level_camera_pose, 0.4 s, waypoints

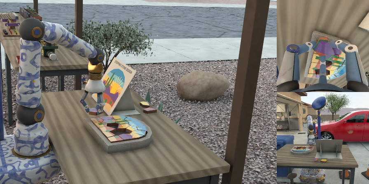R -166 626 1693, 0 100 0, 98 0 22, 43, tips 0 -30 146, 25 15 146, -26 15 146. Base. Camera 709, 2 30 95, 100 -6 0
R458657673500600500598500522043t500500500i500500500m500500500 B500500500

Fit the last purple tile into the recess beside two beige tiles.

R466656667500600500597500477028t500517494i480488491m520486490
